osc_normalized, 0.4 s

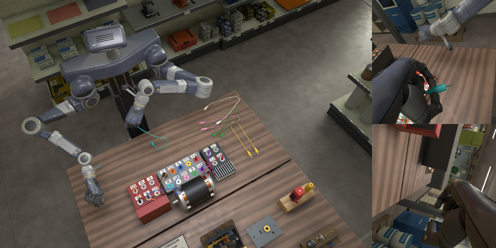R 548 -422 201, 48 -70 -53, 82 57 0, 15, tips 17 26 106, 17 68 108, 6 44 74, -10 41 66, -21 40 59. L 300 -73 351, -21 -20 -96, -65 76 -2, 1, tips 18 -35 106, 20 -57 108, 7 -45 63, -10 -43 56, -22 -42 51. Base. Camera 1181 -140 1587, -50 22 -84, 48 88 -5

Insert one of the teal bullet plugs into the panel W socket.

[0.000, -0.002, -0.001, 0.000, 0.000, 0.000, 0.68, 0.000, 0.000, 0.000, 0.000, 0.000, 0.000, 0.000, 0.000, 0.000, 0.000, 0.000, 0.000, 0.000, 0.000, 0.000, 0.489, -0.187, -0.392, 0.369, -0.567, -0.342, 1.00, 0.000, 0.000, 0.000, 0.000, 0.000, 0.000, 0.000, 0.000, 0.000, 0.000, 0.000, 0.000, 0.000, 0.000, 0.000, 0.000, 0.000, 0.000]
